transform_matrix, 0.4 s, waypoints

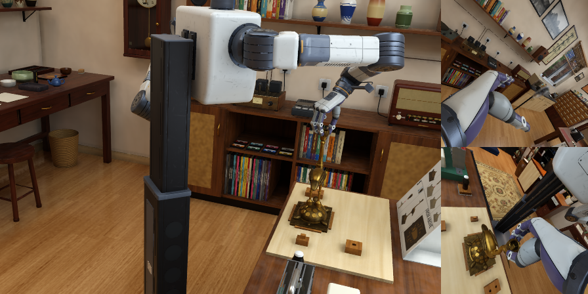R 422 -111 331, 0 0 -100, -100 0 0, 22, tips 15 28 124, 23 65 125, 6 66 125, -10 43 56, -22 42 51. L 265 493 532, 79 -59 -14, -60 -80 -4, 96, tips 15 12 123, 21 -106 124, 4 -106 125, -13 -107 122, -28 -104 102. Base. Camera -566 -1277 782, 42 84 -34, 90 -43 6
right matrix: 0.001 -1.000 -0.002 0.422 -1.000 -0.001 -0.004 -0.111 0.004 0.002 -1.000 0.331; gripper: 0.022; thumb: 0.015 0.028 0.124; index: 0.023 0.065 0.125; middle: 0.006 0.066 0.125; ring: -0.010 0.043 0.056; little: -0.022 0.042 0.051
left matrix: 0.090 -0.602 0.793 0.265 -0.115 -0.798 -0.592 0.493 0.989 -0.038 -0.141 0.532; gripper: 0.096; thumb: 0.015 0.012 0.123; index: 0.021 -0.106 0.124; middle: 0.004 -0.106 0.125; ring: -0.013 -0.107 0.122; little: -0.028 -0.104 0.102
base: 0.000 0.000 0.000

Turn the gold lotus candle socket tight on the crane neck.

right matrix: -0.741 -0.671 0.001 0.422 -0.671 0.741 -0.003 -0.112 0.001 -0.003 -1.000 0.332; gripper: 0.008; thumb: 0.018 0.057 0.113; index: 0.022 0.051 0.120; middle: 0.006 0.052 0.119; little: -0.021 0.041 0.051
left matrix: 0.090 -0.602 0.794 0.264 -0.116 -0.798 -0.592 0.492 0.989 -0.039 -0.141 0.533
